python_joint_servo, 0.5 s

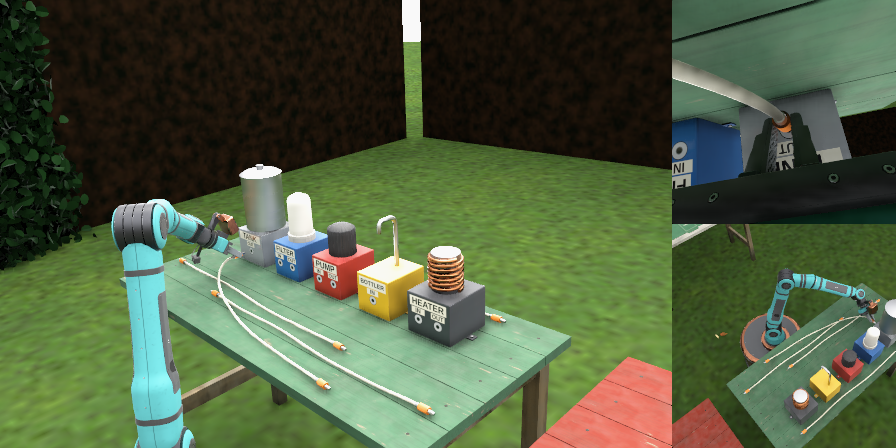R joints -40 10 105 -57 44 85, 736 398 60, 75 -13 -65, 18 98 0, 16. Camera -645 -1195 882, 73 59 -33, 61 -79 -7
arm.servo_j([-0.699, 0.170, 1.836, -0.990, 0.773, 1.490])
arm.gripper.move(0.016)

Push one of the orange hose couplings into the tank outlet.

arm.servo_j([-0.655, 0.208, 1.788, -0.977, 0.745, 1.446])
arm.gripper.move(0.000)
